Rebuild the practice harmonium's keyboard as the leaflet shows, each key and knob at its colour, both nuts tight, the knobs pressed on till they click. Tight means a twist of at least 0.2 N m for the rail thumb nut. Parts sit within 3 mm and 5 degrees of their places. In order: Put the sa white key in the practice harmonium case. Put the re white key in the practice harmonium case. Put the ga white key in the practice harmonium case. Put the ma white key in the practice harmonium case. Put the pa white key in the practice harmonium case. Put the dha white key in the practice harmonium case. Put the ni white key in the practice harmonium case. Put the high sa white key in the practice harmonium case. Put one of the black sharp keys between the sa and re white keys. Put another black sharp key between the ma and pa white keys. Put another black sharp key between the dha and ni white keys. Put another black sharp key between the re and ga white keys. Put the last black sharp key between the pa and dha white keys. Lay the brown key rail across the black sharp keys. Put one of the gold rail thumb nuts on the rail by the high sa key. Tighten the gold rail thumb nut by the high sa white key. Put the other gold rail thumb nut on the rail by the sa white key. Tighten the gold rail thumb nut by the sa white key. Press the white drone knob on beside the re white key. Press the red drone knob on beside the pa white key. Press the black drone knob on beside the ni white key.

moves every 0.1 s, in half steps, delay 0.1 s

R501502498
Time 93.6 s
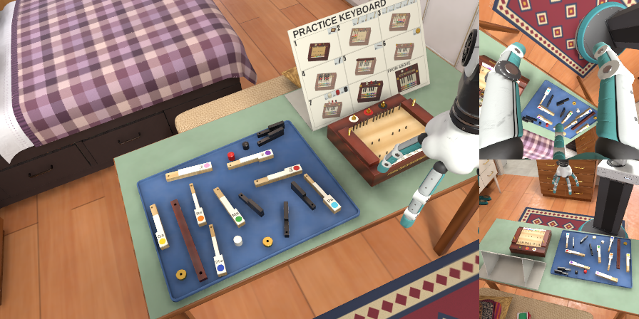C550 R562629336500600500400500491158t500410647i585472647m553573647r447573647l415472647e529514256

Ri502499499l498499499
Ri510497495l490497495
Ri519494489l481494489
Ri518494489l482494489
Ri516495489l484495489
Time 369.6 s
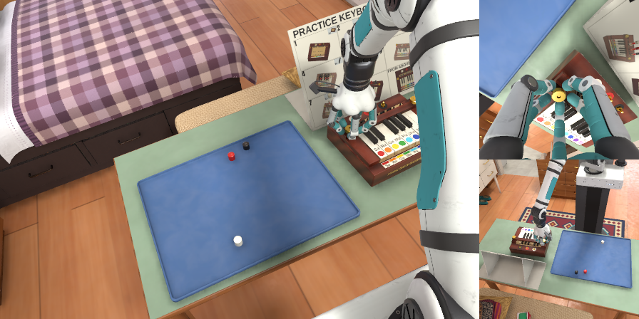C550 R548682420500600500591500542029t500478646i521493646m513518647r487519647l478493646e544550346

R501500498500396500500
R501500498500396500500
R501502498500396500500
R501502498500396500500
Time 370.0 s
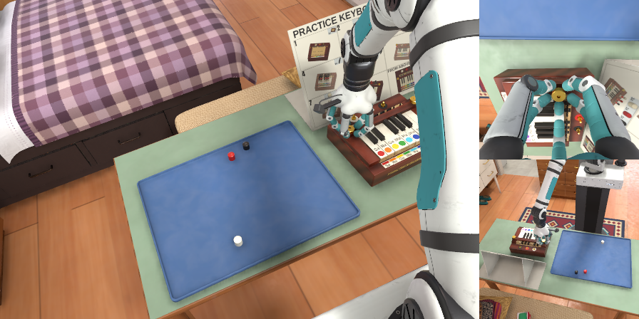C550 R548682420500600500533500594029t500478646i521493646m513519647r487519647l478493646e544550346

R501500498500396500500
R500500500500396500500
R500502500500398500500
R501502498500398500500
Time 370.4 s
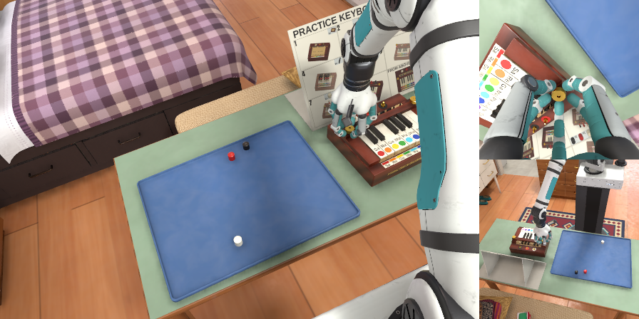C550 R548682420500600500456500590029t500478646i521493646m513519647r487519647l478493646e544550346

R501500498500396500500
R501500498500396500500
R499500497500396500500
R499502497500396500500
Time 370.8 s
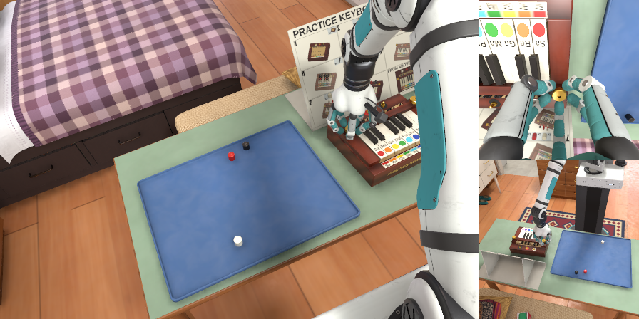C550 R547682420500600500405500531029t500478646i521493646m513519647r487519647l478493646e544550346

R501502498500396500500
R501500498500398500500
R501500498500398500500
R501500498500396500500
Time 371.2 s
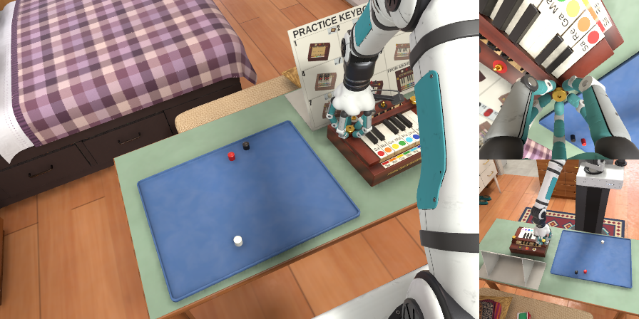C550 R547682420500600500411500454029t500478646i521493646m513519647r487519647l478493646e544550346

R501502498500398500500
R501502498502432501500
R501500498502474501500
R501500498
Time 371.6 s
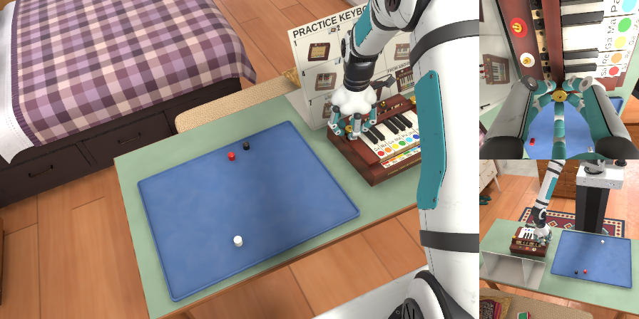C550 R547682420500600500445500416029t500478646i521494646m513519647r487519647l478493646e545550346

hold
Rm500499500r501499500l501500500
R501500498500504500500t500503500i496501500m498496500r503496500l504501500
R501498498500508500500t500504501m497496500l505501500
R501498498500516500500i496501500m497496500r503495499
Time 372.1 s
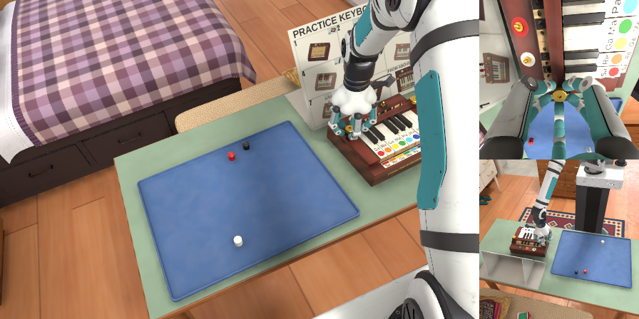C550 R547682420500600500444500417026t500479646i520494646m513517647r488517647l480494647e545550346

R501500498500526500500t500504500m497496500r503495500l505502500
R501502498500552500500t500501499m499498499r501498499l501501499
R501502498500582500500t500505497i494503496m495495496r504494496l506502496
R501502498500598500500t500508496i488505494m492490493r507490493l511503494
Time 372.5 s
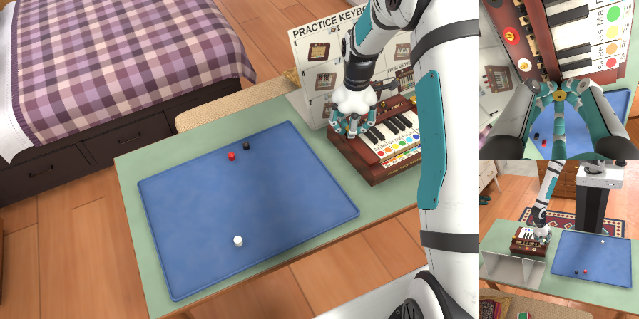C550 R547682420500600500421500439022t500481647i519493647m512515647r489515648l482495647e545549346

R501502498500602500500t500510495i486505493m490489492r509488492l514503493
R501500498500604500500i487505493l513503493
R501500498500604500500
R501500498500602500500
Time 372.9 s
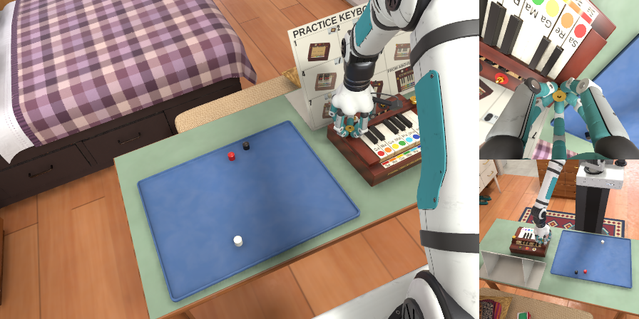C550 R548682420500600500401500513020t500482646i517494646m511514646r490514647l483495646e545550346

R501500498500602500500
R501500498500602500500
R501500498500602500500
R501500498500604500500
